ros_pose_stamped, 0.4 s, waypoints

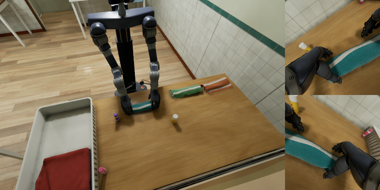R 586 -89 845, -2 17 -98, 100 -2 -3, 93, tips 15 -7 124, 21 100 126, 4 101 126, -13 101 122, -27 98 106. L 590 80 845, -3 -17 -98, -100 2 3, 92, tips 15 7 125, 21 -101 126, 4 -101 126, -13 -101 122, -28 -101 104. Base. Camera 1124 -126 1733, -58 15 -80, 26 97 -1
right_pose: {position: {x: 0.5860, y: -0.0894, z: 0.8448}, orientation: {x: -0.712, y: -0.697, z: -0.052, w: 0.070}}
right_gripper: {position: 0.0926}
right_thumb: {thumb_x: 0.0150, thumb_y: -0.0072, thumb_z: 0.1242}
right_index: {index_x: 0.0212, index_y: 0.1003, index_z: 0.1256}
right_middle: {middle_x: 0.0041, middle_y: 0.1006, middle_z: 0.1256}
right_ring: {ring_x: -0.0125, ring_y: 0.1012, ring_z: 0.1217}
right_little: {little_x: -0.0272, little_y: 0.0977, little_z: 0.1057}
left_pose: {position: {x: 0.5896, y: 0.0799, z: 0.8449}, orientation: {x: 0.699, y: -0.710, z: 0.052, w: 0.071}}
left_gripper: {position: 0.0925}
left_thumb: {thumb_x: 0.0152, thumb_y: 0.0067, thumb_z: 0.1245}
left_index: {index_x: 0.0210, index_y: -0.1008, index_z: 0.1256}
left_middle: {middle_x: 0.0042, middle_y: -0.1008, middle_z: 0.1256}
left_ring: {ring_x: -0.0128, ring_y: -0.1007, ring_z: 0.1219}
left_little: {little_x: -0.0282, little_y: -0.1007, little_z: 0.1043}
base: {forward: 0.0000, left: 0.0000, turn_left: 0.000}

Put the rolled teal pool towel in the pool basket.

right_pose: {position: {x: 0.5861, y: -0.0895, z: 0.8184}, orientation: {x: -0.712, y: -0.697, z: -0.053, w: 0.069}}
right_gripper: {position: 0.0921}
right_thumb: {thumb_x: 0.0151, thumb_y: -0.0072, thumb_z: 0.1242}
right_index: {index_x: 0.0211, index_y: 0.1003, index_z: 0.1256}
right_middle: {middle_x: 0.0042, middle_y: 0.1002, middle_z: 0.1255}
right_ring: {ring_x: -0.0124, ring_y: 0.1007, ring_z: 0.1215}
right_little: {little_x: -0.0279, little_y: 0.1003, little_z: 0.1043}
left_pose: {position: {x: 0.5896, y: 0.0794, z: 0.8183}, orientation: {x: 0.699, y: -0.710, z: 0.052, w: 0.070}}
left_gripper: {position: 0.0923}
left_thumb: {thumb_x: 0.0153, thumb_y: 0.0066, thumb_z: 0.1246}
left_index: {index_x: 0.0209, index_y: -0.1009, index_z: 0.1256}
left_middle: {middle_x: 0.0043, middle_y: -0.1010, middle_z: 0.1256}
left_ring: {ring_x: -0.0128, ring_y: -0.1008, ring_z: 0.1219}
left_little: {little_x: -0.0282, little_y: -0.1009, little_z: 0.1044}
base: {forward: 0.0000, left: 0.0001, turn_left: 0.000}
